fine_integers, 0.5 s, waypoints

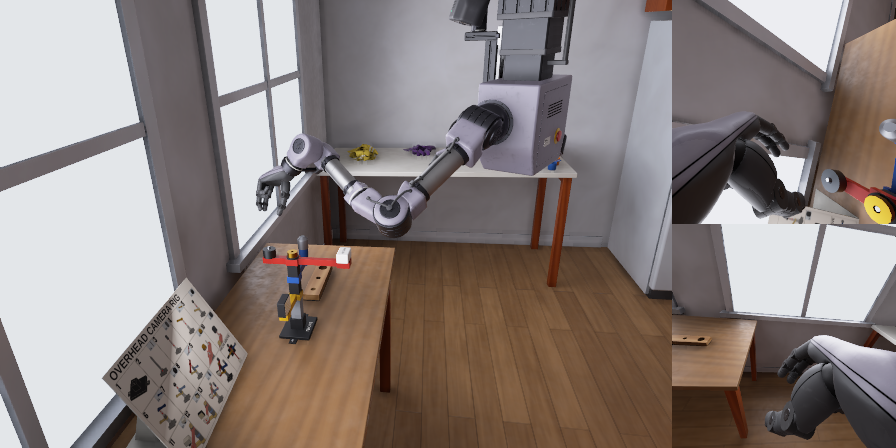R 460 -352 299, -8 46 -88, 99 17 0, 48, tips 15 16 124, 23 78 126, 5 79 125, -11 40 66, -27 38 59. L 524 575 410, 0 42 -91, -100 2 2, 59, tips 15 -10 124, 24 -84 126, 5 -84 126, -11 -40 66, -27 -38 60. Base. Camera -507 1443 897, 61 -69 -38, -76 -65 -5
45968,-35231,29868,-17617,-20893,-4382,4780,1501,1558,12444,2330,7813,12568,500,7863,12522,-1131,4021,6615,-2702,3751,5937,52367,57506,40970,-19622,20137,4436,5869,1501,-1006,12432,2385,-8389,12557,500,-8361,12567,-1128,-3967,6558,-2711,-3793,5955,0,0,0

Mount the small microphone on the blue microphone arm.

done
